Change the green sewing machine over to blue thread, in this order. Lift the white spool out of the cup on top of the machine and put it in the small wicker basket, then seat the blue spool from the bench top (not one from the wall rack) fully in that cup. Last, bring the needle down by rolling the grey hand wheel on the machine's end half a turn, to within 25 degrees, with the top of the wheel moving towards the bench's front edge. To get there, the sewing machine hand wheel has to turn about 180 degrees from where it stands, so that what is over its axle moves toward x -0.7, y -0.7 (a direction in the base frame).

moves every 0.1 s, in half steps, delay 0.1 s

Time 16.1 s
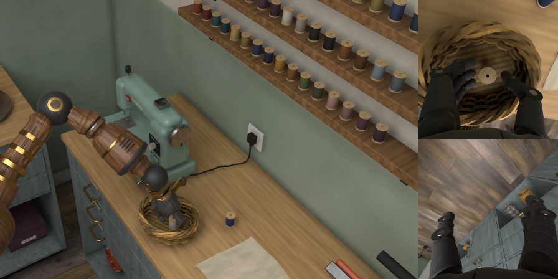C540 R497843323500600500517500599126t500425645i523574647m500574647r477574647e417812337 L488821523523596517569497427047t500534645i523468646m500468647r477468646e403723535

L500458500t500516500i500484500m500484500r500484500
R498498501 L501434502
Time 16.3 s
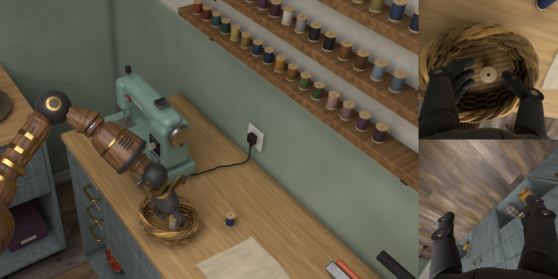C540 R496843324500600500517500599126t500425645i523574647m500574647r477574647e416812338 L487817523523596517569496427062t500540646i523461647m500460647r477461647e401721536

R500500500 L507422500500502500500
R500500497 L522428503500510500500
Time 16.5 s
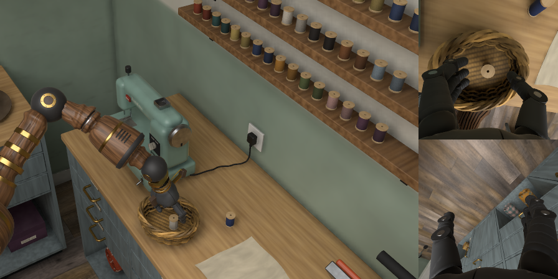C540 R496843324500600500517500598126t500425645i523574647m500574647r477574647e416812338 L488808523523596517568496427076t500547646i523454647m500454647r477454647e399718535

L539442509500518500500
L554468513500524500500
